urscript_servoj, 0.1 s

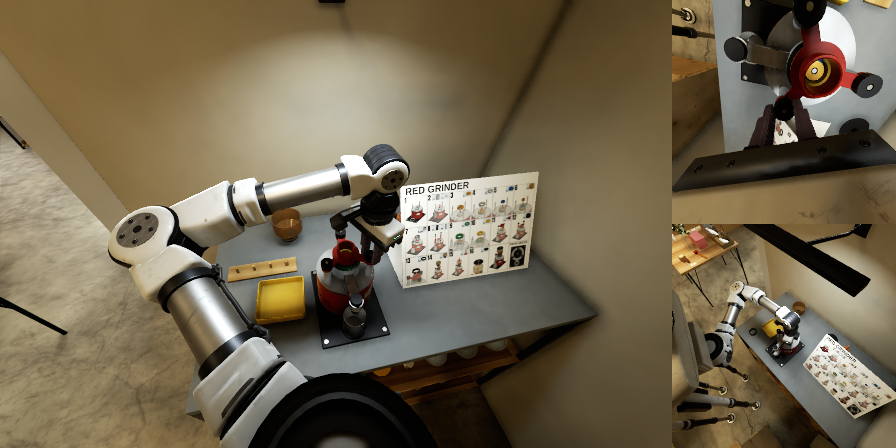R joints -56 97 75 127 75 97 -23, 607 -52 198, 0 0 -100, 76 65 0, 25. Torso joints 632. Base. Head 4 44. Camera 253 6 628, 72 5 -69, 6 -100 0
servoj([-0.9788, 1.6975, 1.3157, 2.2102, 1.3146, 1.6986, -0.4003])
rq_move(196)
set_torso([0.632])
set_base([0.000, 0.000, 0.0000])
set_head([0.0648, 0.7614])

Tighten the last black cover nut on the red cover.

servoj([-0.9692, 1.6831, 1.3143, 2.2095, 1.3255, 1.7092, 0.0719])
rq_move(205)
set_base([0.000, 0.000, -0.0001])
